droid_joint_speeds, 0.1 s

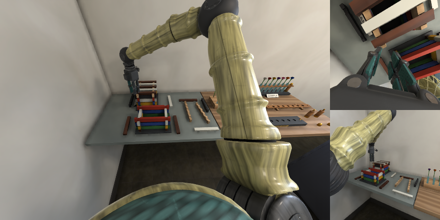R joints 131 21 37 85 136 66 -78, 840 -147 209, -1 0 -100, -92 -40 1, 28. Torso joints 544. Base. Head -26 41. Camera 126 -38 621, 68 -33 -66, -44 -90 0

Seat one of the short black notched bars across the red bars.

[-0.34, -0.14, 0.20, -0.65, -0.05, 0.27, -0.89, 0.75, -0.006, 0.000, 0.000, 0.00, 0.00, 0.00]
